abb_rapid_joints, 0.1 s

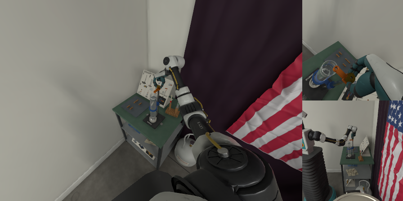R joints 47 38 75 53 -95 -31, 565 -453 365, 0 -1 -100, 88 47 0, 19, tips 14 30 124, 24 65 125, 6 64 124, -10 40 63, -21 39 57. Torso joints 449. Base. Head -33 42. Camera 62 -53 799, 62 -41 -67, -55 -84 0
MoveAbsJ [47.5,38.0,75.5,52.6,-94.7,-31.2], vmax, fine, tool0;
g_MoveTo 19.1;
Set_thumb [14.0,30.3,123.7];
Set_index [23.9,65.0,125.0];
Set_middle [5.8,63.7,124.2];
Set_ring [-9.7,40.1,63.0];
Set_little [-21.0,39.2,56.9];
Set_torso [449.4];
Set_base [0.0,0.0,0.0];
Set_head [-33.3,42.0];

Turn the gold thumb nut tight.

MoveAbsJ [41.0,36.0,86.4,37.4,-91.3,-4.7], vmax, fine, tool0;
g_MoveTo 3.7;
Set_thumb [19.0,60.3,111.7];
Set_index [21.8,48.2,119.0];
Set_middle [5.4,50.2,118.7];
Set_ring [-9.8,40.2,60.6];
Set_little [-20.0,39.2,54.3];
Set_base [-0.1,-0.1,0.0];
